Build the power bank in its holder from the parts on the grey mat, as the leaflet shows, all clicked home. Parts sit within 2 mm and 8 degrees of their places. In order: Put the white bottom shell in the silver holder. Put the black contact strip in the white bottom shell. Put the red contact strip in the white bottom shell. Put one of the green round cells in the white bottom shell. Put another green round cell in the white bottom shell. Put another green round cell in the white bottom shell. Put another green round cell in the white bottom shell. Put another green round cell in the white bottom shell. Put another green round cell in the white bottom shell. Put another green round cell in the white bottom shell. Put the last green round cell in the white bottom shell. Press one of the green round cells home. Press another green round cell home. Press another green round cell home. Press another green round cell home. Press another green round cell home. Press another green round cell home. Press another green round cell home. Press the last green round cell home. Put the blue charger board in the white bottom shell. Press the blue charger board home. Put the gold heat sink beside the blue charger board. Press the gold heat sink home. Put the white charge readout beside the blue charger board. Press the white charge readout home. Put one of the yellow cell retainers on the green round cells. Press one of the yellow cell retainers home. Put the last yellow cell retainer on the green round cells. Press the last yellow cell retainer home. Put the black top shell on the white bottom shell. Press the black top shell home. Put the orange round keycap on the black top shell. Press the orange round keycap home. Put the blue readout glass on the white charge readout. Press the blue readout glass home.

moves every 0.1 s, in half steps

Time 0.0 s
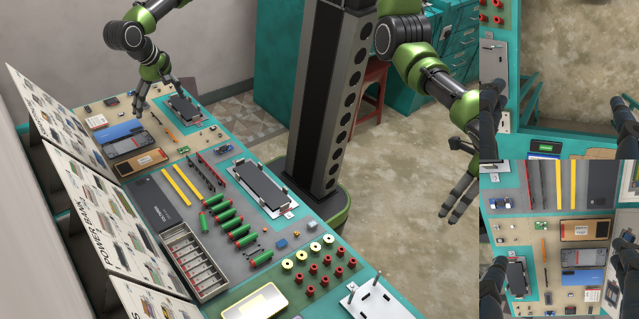C543 R446668490500600500421500439126t500425646i512574647m488574647e477585549 L627664395500600500579500561126t500575645i512426647m488426647e597606470

R501498506 L501498503
R502492504e498488496 L501492503
R502482504e498480496 L501482503e501484496
R502474504e498472496 L501474503e499474497
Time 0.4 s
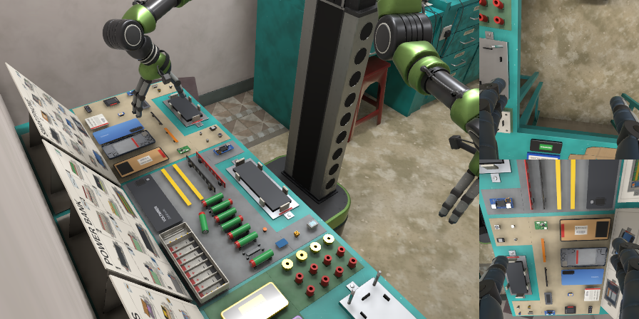C543 R446667490500600500421500439126t500425646i512574647m488574647e477585549 L627663395500600500579500561126t500575645i512426647m488426647e597605470

R501476506e498470496 L499476504e499474497
Re498476496 L499484504
hold
hold
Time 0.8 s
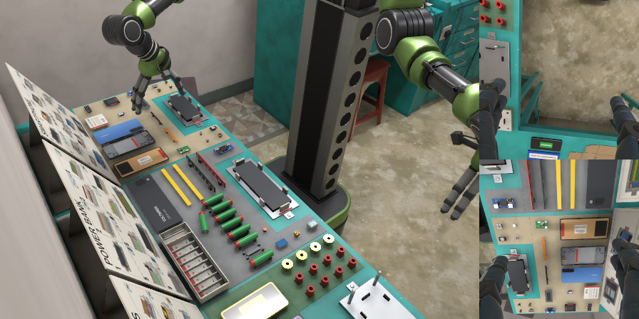C543 R446665490500600500421500439126t500425646i512574647m488574647e477582549 L627660395500600500579500561126t500575645i512426647m488426647e597602470

R502496504
hold
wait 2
R496506514497500501500t500507500i500493500m500493500 L479502498497500501500t500492500i500508500m500508500
R489518521496500502500t500512500i500488500m500488500 L456508495494502501500t500488500i500512500m500512500
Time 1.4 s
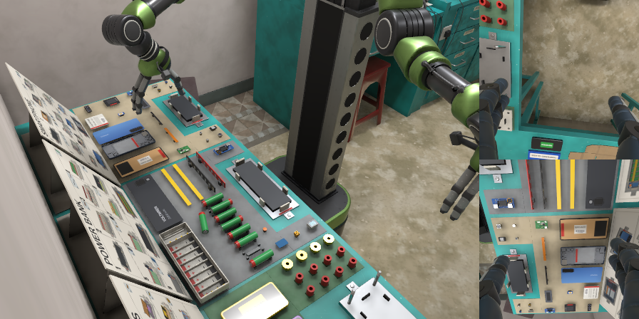C543 R446665490500600500421500439122t500429646i512569647m488569647e477582549 L625661395500600500579500561122t500570646i512431647m488431647e596603470

R477532535494502506500t500511500i500489500m500489500 L418518489492502504500t500489500i500511500m500511500
R469544544491502506500t500510499i500490499m500490499 L391524488489504505500t500489500i500511500m500511500
R465550554490502508500t500511500i500489500m500489500 L372528490489504505500t500497500i500502500m500502500
R464552558490502508500t500511500i500489500m500489500 L363528494488504507500t500485501i500511501m500511501
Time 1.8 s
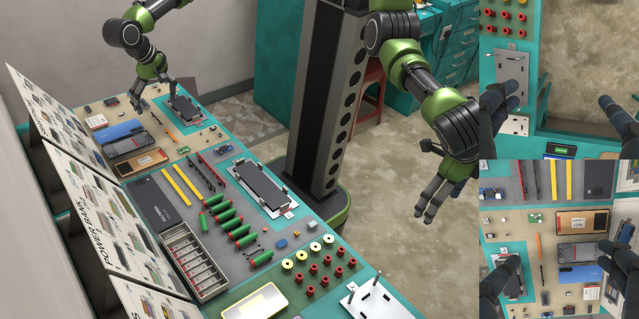C543 R441673497497600495420495440093t500444646i512554647m488554647e477589555 L608665392498600495581505559100t500559646i512442647m488442647e590604471

R470548564492500509500t500512500i500488500m500488500 L361528500490502508500t500496500i500504500m500504500
R474546569493500507500t500511500i500489500m500489500 L361528504490502508500t500498499
R481544573t500511500i500489500m500489500 L363528513490502508500t500491500i500507500m500507500
R484542576497500505500t500511500i500488500m500488500 L362526517492502509500t500501499i500499499m500499499
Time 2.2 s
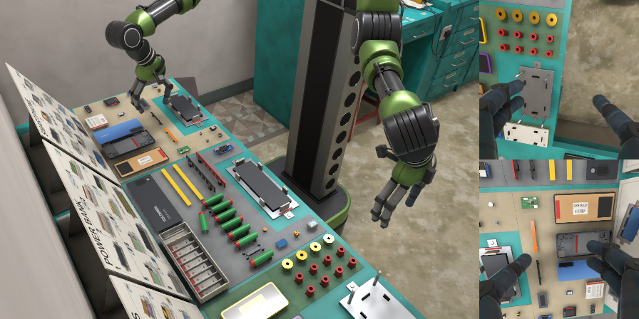C543 R436680507493599492420490440066t500458646i512541647m488541647e479598564 L586670392494599489581511558083t500550646i512449647m488449647e583606474

R487540578t500512500i500488500m500488500 L363526527492502509500i500498499m500498499
R491538580498500503500t500512500i500488500m500488500 L364526533493502510500
R495536580498500503500t500512500i500488500m500488500 L364526540495502508500
R497534582498500503500t500513500i500487500m500487500 L368526545495500508500t500501500
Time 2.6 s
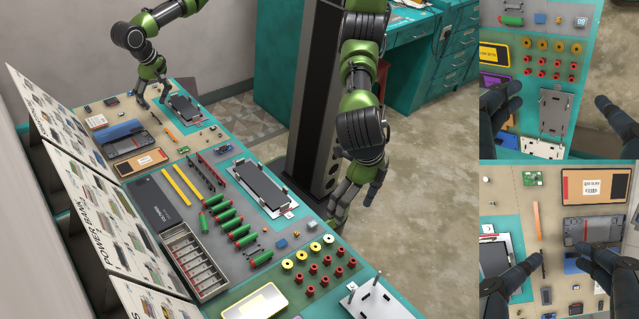C543 R434686518492599491421488441040t500471646i512528647m488528647e482605574 L566674396490598486581516557091t500554645i512446646m488446646e576608478

R499534581498498503500t500512500i500488500m500488500 L369526553495500508500
R501532582498498503500t500509497i500493498m500493498 L371526559496500509500
R504530584499500504500t500503500i500497500m500497500 L373526565497500508500
R509526585499500504500t500508497i500494498m500494498 L379526571499500509500
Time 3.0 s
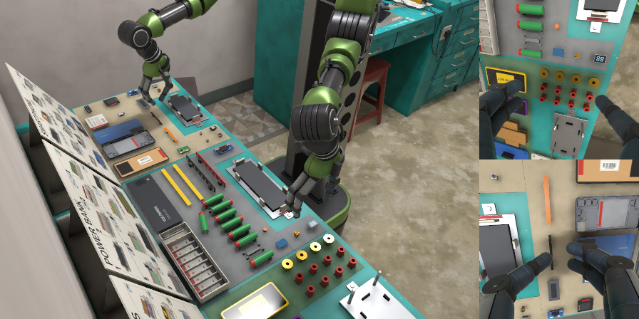C543 R434692532490599489421485440018t500483645i512517646m488517646e487611584 L542679405486598483580521556092t500555645i512446646m488446646e570610484

R512524584499500504500t500516494i500487496m500487496 L382524578
R514522584t500502499i500498499m500498499 L387524584500500507500
R519516584498500503500t500493503i500504502m500504502 L390524591501500506500
R521508585 L396524597501500506500
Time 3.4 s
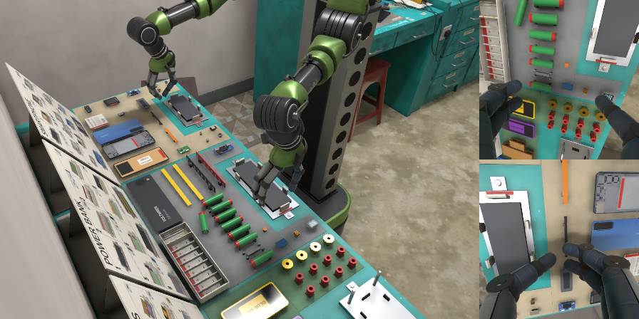C543 R437695545488599489422483440011t500486644i512514646m488514646e494616593 L524683418483597483579524556092t500555645i512446646m488446646e565612490

R525502586499500504500 L401524603503500507500
R526500584 L408524607504498505500
R532500583 L413522610
R533500581501498503500 L419524617505498503500
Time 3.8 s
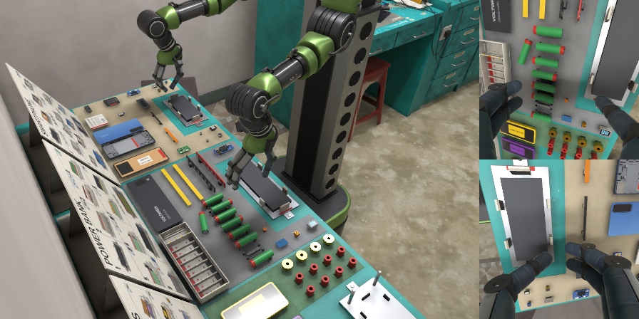C543 R441696559486598488422482440016t500483645i512516647m488516647e503620602 L509687435481597484578524558092t500555645i512446646m488446646e562614497

R536500581501498503500 L425524621506498502500
R538500580 L434522626
R540498577501500503500 L443522630506498499500
R543498576502500504500 L449522632506498499500
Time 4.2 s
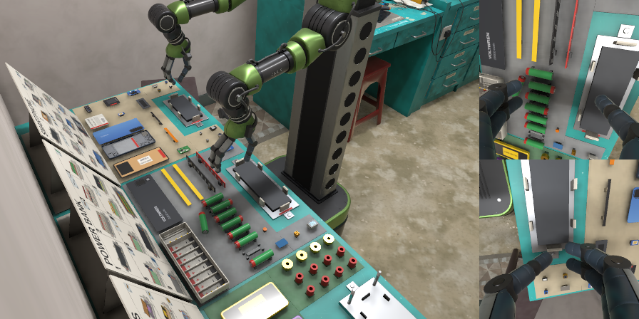C543 R446696571485598488423481440016t500483645i512516647m488516647e513622610 L497691455482597486577523559092t500555645i512446646m488446646e561616505

R547498574 L457522635508498498500
R548500572 L465522637508498496500
R551500572501500503500 L475520639508500496500
R552500567501500503500 L484520638507500493500
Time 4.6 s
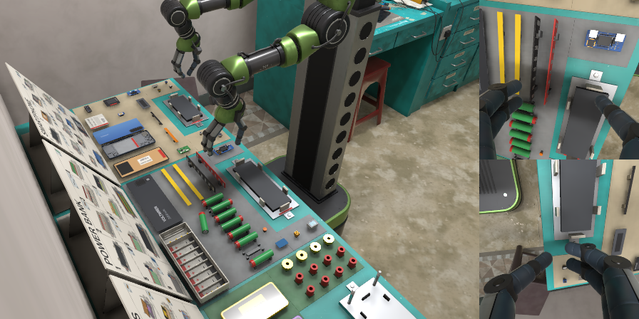C543 R454696583484598489423480439016t500483645i512516647m488516647e524622616 L492695477484598490577519561092t500555645i512446646m488446646e561617512

R545498558502500504500 L491516619506500494500
R537498546 L497512596506498494500
R525498528 L501508560
R515500514
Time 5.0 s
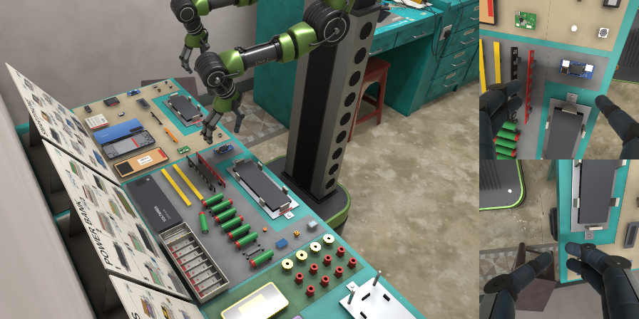C543 R459695590482598489423480439016t500483645i512516647m488516647e532621620 L491697492487599492577515562092t500555645i512446646m488446646e562618516

hold
hold
R502498501
hold
hold
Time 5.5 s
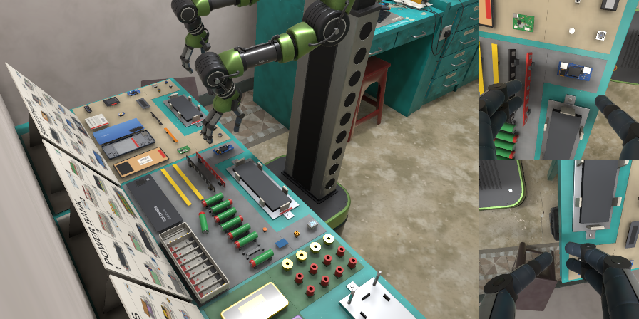C543 R460696590482598490423480439016t500483645i512516647m488516647e533620620 L491697493487599493577514562092t500555645i512446646m488446646e562618516

hold
L503498502
R502498501
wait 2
B501502500
B505509499
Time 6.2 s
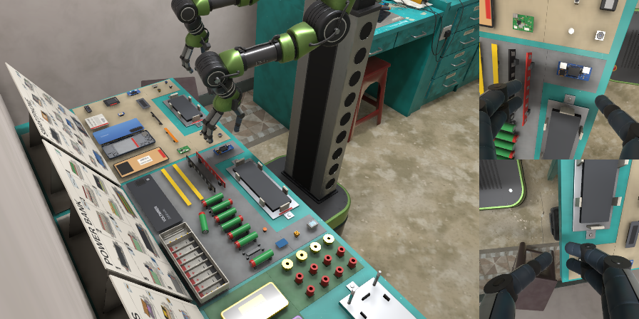C543 R460695590482598489423480439016t500483645i512516647m488516647e533620620 L491697493487599493577515562092t500555645i512446646m488446646e562618516

B510520498
B514530496
B518538495
R505498492 B523546495
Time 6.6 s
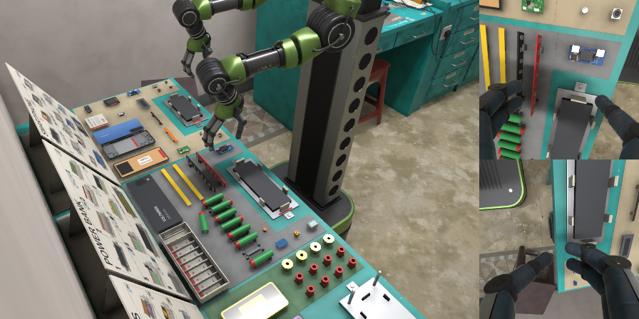C543 R462696582482598489423479440016t500483645i512516647m488516647e537620607 L492696483487599492578515561092t500555645i512446646m488446646e564618503

B526552494
B527556493
B528558493
B529558493
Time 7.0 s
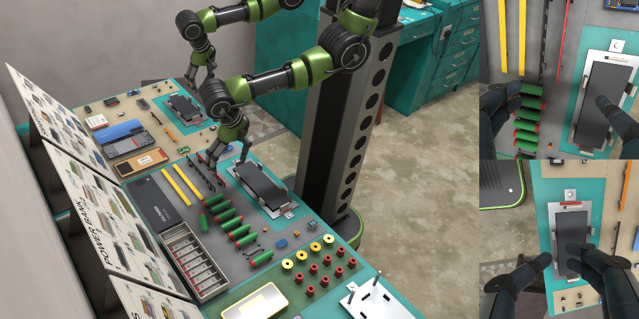C543 R467696557482598490422480441016t500483645i512516647m488516647e542620581 L495697458487599493579514560092t500555645i512446646m488446646e568618477

B528556493
B526553494
B524548495
B521542495
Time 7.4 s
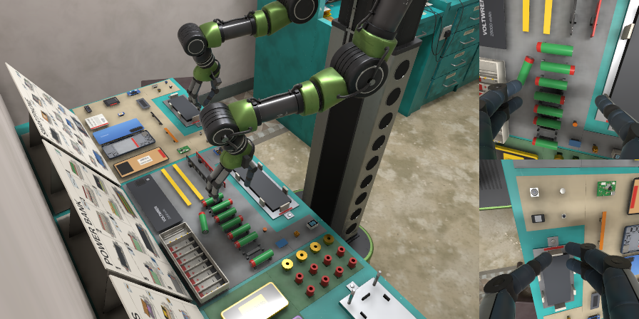C543 R472695529482598491420480443016t500483645i512516647m488516647e547620556 L498697430487599494580514558092t500555645i512446646m488446646e571618451

B516534496
B512524497
B507514498
B504506499
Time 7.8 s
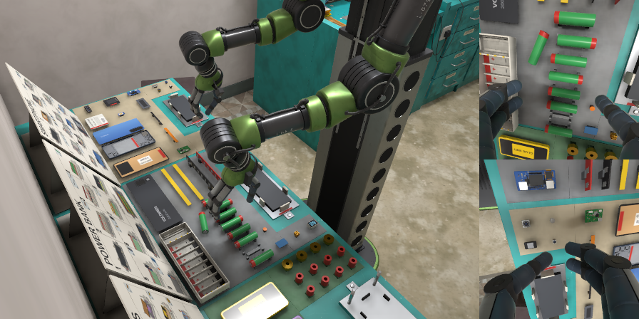C543 R474695518482598491420480444016t500483645i512516647m488516647e550620543 L499697418487599494581514557092t500555645i512446646m488446646e572618439

B509503500
B521506500
B533510500
B542513500
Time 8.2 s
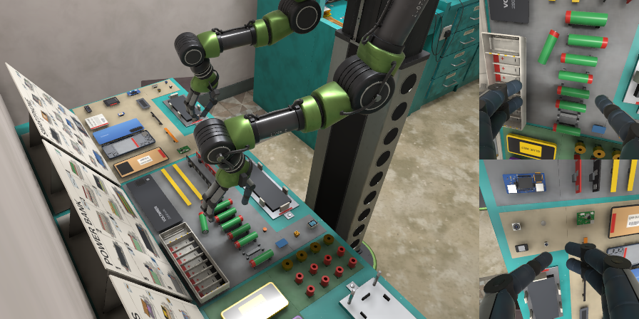C543 R470695513481598490420479444016t500483645i512516647m488516647e544620537 L495696414487599493581515557092t500555645i512446646m488446646e567618432

B547515500
B548516500
B545514500
B538511500
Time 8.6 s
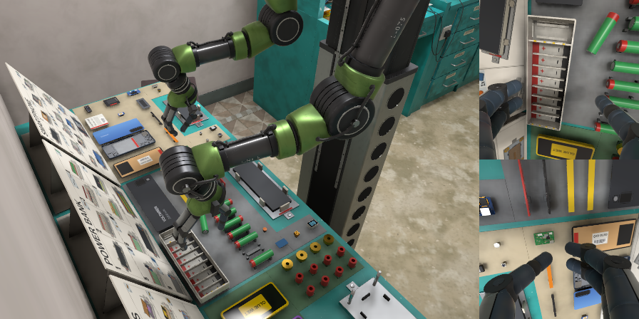C543 R456696495482598491420480444016t500483645i512516647m488516647e530620520 L481697396487599494581514557092t500555645i512446646m488446646e553618415

B527508500
B514504500
hold
hold
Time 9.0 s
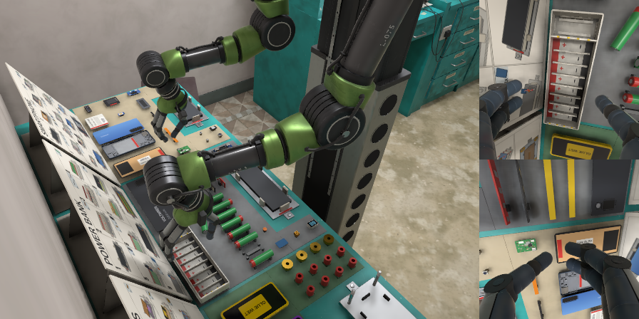C543 R450696488482598491420480444016t500483645i512516647m488516647e526620514 L475697389487599494581514557092t500555645i512446646m488446646e549619409

hold
hold
hold
hold
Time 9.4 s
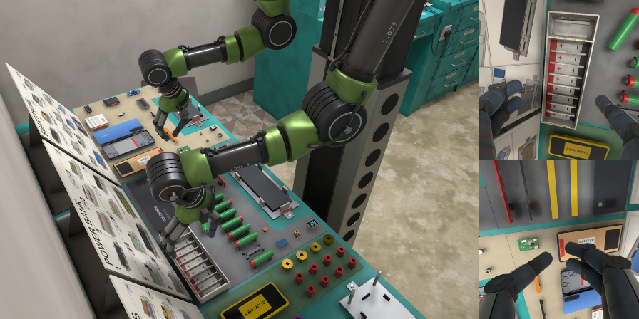C543 R451695489482598490420480444016t500483645i512516647m488516647e525620514 L476696390487599493581515557092t500555645i512446646m488446646e548618409

hold
hold
hold
hold
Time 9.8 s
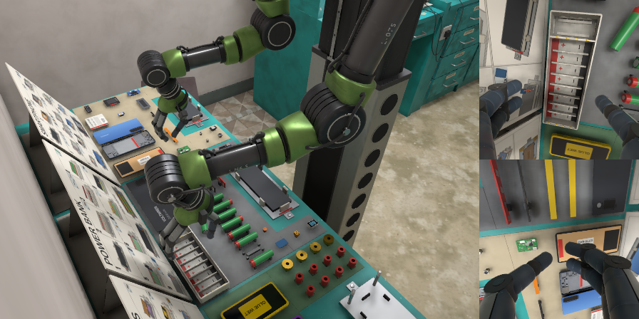C543 R450695489482598491420480444016t500483645i512516647m488516647e526620514 L475697389487599493581514557092t500555645i512446646m488446646e548618409

hold
hold
hold
L502516501503500495500
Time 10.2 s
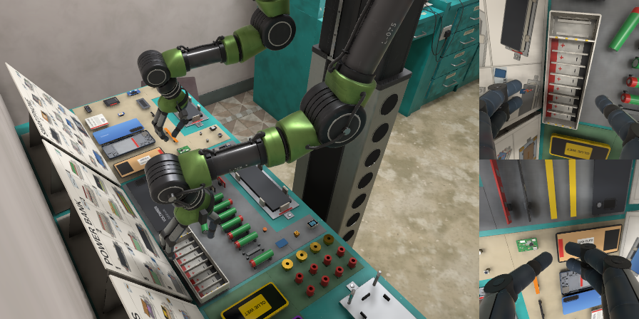C543 R450696489482598491420480444016t500483645i512516647m488516647e525620514 L475697389487599493581514557092t500555645i512446646m488446646e548618409

L501534503505502489500
L497560505508502484500
L496580507510502478500
L497578505509502482500
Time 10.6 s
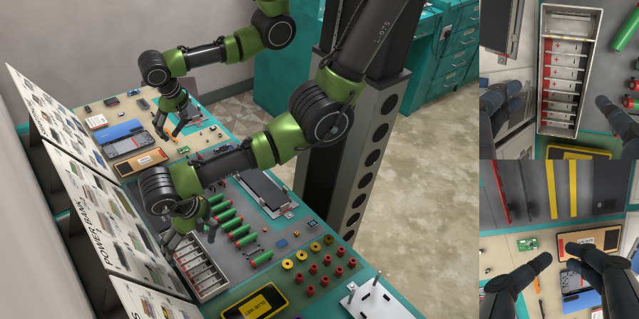C543 R450695489482598491420480444016t500483645i512516647m488516647e526620514 L475705390495600497582506557092t500555645i512446646m488446646e539615406

L499564504
L503538502503502495500
hold
L504506501
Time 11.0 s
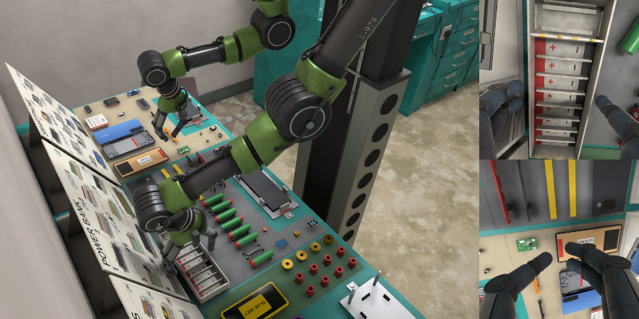C543 R450696489482598491420480444016t500483645i512516647m488516647e526620514 L475713390500600500583500556091t500555645i512446646m488446646e529611403

hold
hold
hold
hold
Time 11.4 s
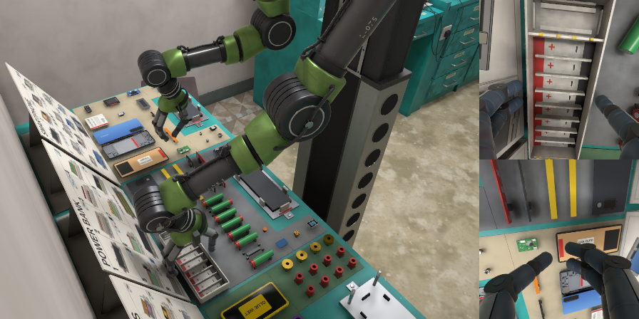C543 R450696489482598491420480444016t500483645i512516647m488516647e526620514 L475714390500600500583500556091t500555645i512446646m488446646e529610402

hold
Lt500494500i500506500m500506500
hold
Lt500494500i500506500m500506500
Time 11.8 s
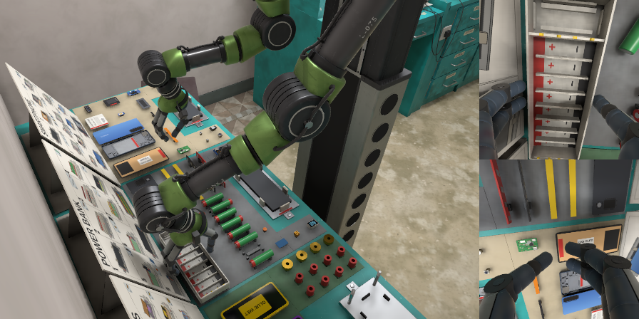C543 R450696489482598491420480444016t500483645i512516647m488516647e526620514 L475714390500600500583500556081t500550645i512451646m488451646e529610402

Lt500494500i500506500m500506500
Lt500494500i500506500m500506500
Lt500500501i500506500m500506500
Lt500496500i500503500m500503500
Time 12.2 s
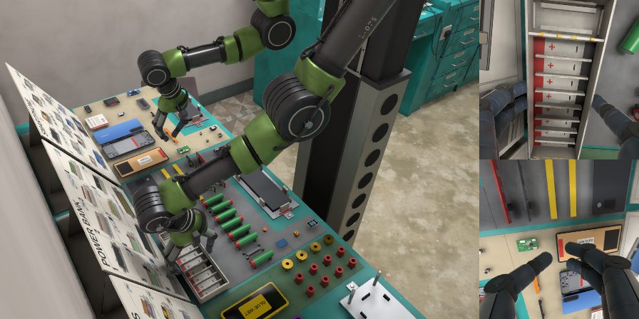C543 R450696489482598491420480444016t500483645i512516647m488516647e526620514 L475714390500600500583500556075t500548646i512456646m488456646e529610402

Lt500486499i500509500m500509500
Lt500476497i500515499m500514499
Lt500475496i500518498m500518498
L502492501t500475496i500520498m500520498
L502476501t500476496
L506456509
